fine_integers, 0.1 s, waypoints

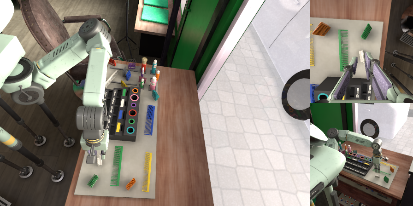R 561 -230 100, 1 -13 -99, -100 -6 0, 21. Base. Camera 683 -438 798, 11 57 -81, 99 4 16
56147,-22953,10005,22189,-20880,1439,2050,0,0,0

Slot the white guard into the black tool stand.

55520,-22860,8817,24640,-19494,98,2113,8,-34,-1
